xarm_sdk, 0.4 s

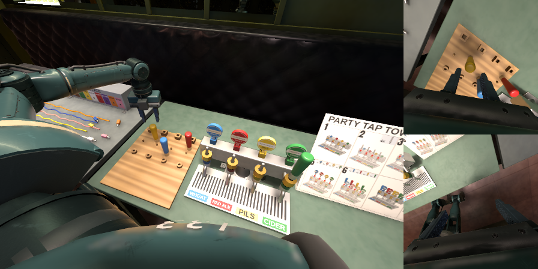R 309 -368 384, 0 0 -100, 0 -100 0, 110. L 435 499 151, 0 0 -100, 55 -83 0, 44. Base. Head 32 45. Camera 99 43 584, 60 37 -71, 52 -85 0
right.set_servo_cartesian([309.3, -367.8, 384.0, 180.0, 0.0, 0.0])
right.set_gripper_position(850)
left.set_servo_cartesian([434.5, 499.0, 150.6, -179.9, 0.3, 33.6])
left.set_gripper_position(337)
base.move(0.0, 0.0, 0.0)
head.move(31.6, 45.0)

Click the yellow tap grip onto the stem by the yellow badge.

right.set_servo_cartesian([309.0, -368.0, 383.9, 180.0, 0.0, 0.0])
left.set_servo_cartesian([434.6, 501.9, 136.7, -179.8, 0.0, 33.7])
base.move(-0.2, -0.1, 0.0)
head.move(31.5, 45.0)
